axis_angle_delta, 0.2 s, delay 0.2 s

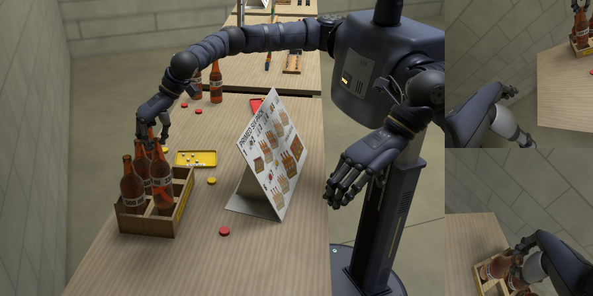R 709 -41 313, 0 0 -100, 99 10 0, 17, tips 16 28 125, 24 61 126, 7 60 126, -10 43 56, -22 42 51. L 404 412 400, 0 0 -100, -100 0 0, 96, tips 15 12 123, 21 -106 124, 4 -106 125, -13 -107 122, -28 -104 102. Base. Camera 848 918 903, -27 -79 -54, -94 34 -2

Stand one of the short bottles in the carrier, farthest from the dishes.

right position: 0.1 -0.1 -1.1; gripper: 0.2; thumb: 0.2 2.3 -0.7; index: -0.3 -1.3 -0.5; middle: -0.1 -1.0 -0.4; ring: 0.0 0.0 0.0; little: 0.0 0.0 0.0
left position: -0.1 0.0 0.0
base: 0.0 0.0 0.0
